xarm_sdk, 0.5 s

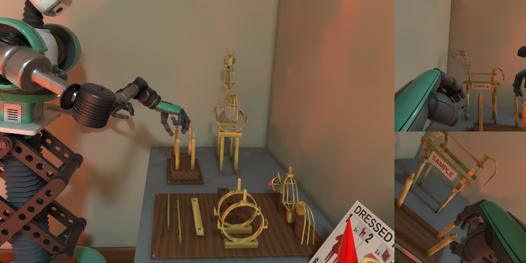R 522 32 186, 24 3 -97, 96 13 24, 30, tips 15 24 124, 24 69 125, 6 69 125, -10 42 61, -21 39 56. L 314 271 196, 79 -50 -35, -57 -38 -73, 13, tips 15 -33 124, 21 -61 125, 4 -61 125, -12 -62 122, -28 -63 109. Base. Camera 479 -1209 524, 9 96 -26, 100 -9 4
right.set_servo_cartesian([521.9, 31.6, 185.6, 166.2, 0.3, 97.9])
right.set_gripper_position(265)
right.move_thumb(14.8, 24.3, 123.9)
right.move_index(24.3, 69.3, 125.3)
right.move_middle(5.9, 69.3, 124.8)
right.move_ring(-10.0, 41.6, 61.1)
right.move_little(-21.4, 38.9, 55.8)
left.set_servo_cartesian([313.7, 271.1, 195.6, -115.7, -35.7, -106.8])
left.set_gripper_position(117)
left.move_thumb(15.3, -32.8, 124.2)
left.move_index(20.9, -61.0, 125.4)
left.move_middle(4.1, -61.1, 125.1)
left.move_ring(-12.5, -61.6, 121.8)
left.move_little(-27.7, -63.4, 109.3)
base.move(0.0, 0.0, 0.0)

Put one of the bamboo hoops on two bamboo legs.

right.set_servo_cartesian([522.0, 31.5, 202.0, 166.3, 0.3, 97.8])
right.set_gripper_position(313)
right.move_thumb(14.8, 21.6, 123.8)
right.move_index(23.3, 72.4, 125.3)
right.move_middle(5.9, 72.2, 124.8)
right.move_ring(-10.0, 40.5, 65.1)
right.move_little(-21.2, 39.4, 59.4)
left.set_servo_cartesian([313.7, 271.3, 195.9, -115.7, -35.7, -106.8])
left.set_gripper_position(119)
left.move_thumb(15.4, -32.5, 124.3)
left.move_middle(4.1, -60.9, 124.4)
left.move_ring(-12.5, -60.9, 121.8)
